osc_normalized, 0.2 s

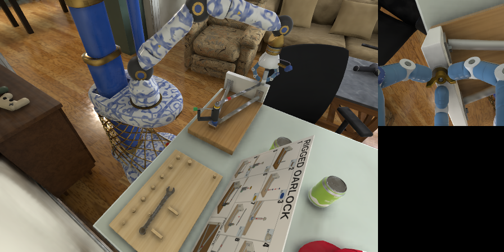R 544 286 887, -1 0 -100, -78 -63 1, 23, tips 0 -21 131, 19 7 132, -15 10 132. Base. Camera 604 -555 1407, -32 60 -74, 87 49 2

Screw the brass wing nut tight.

[0.003, 0.003, 0.000, 0.000, 0.000, 0.000, 0.42, 0.000, 0.003, 0.006, 0.021, 0.019, -0.001, -0.007, 0.003, 0.000, 0.000, 0.000, 0.000]
